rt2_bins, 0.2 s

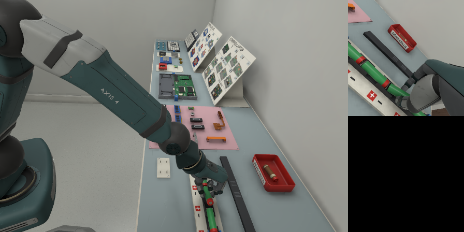R 547 -241 43, -2 -5 -100, 91 -41 0, 5, tips 15 32 124, 16 60 125, 6 45 64. Base. Camera 256 -519 555, 41 73 -55, 89 -45 7

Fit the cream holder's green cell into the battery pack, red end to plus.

0 129 129 125 128 128 128 255 128 128 128 128 128 128 128 128 128 128 128 128
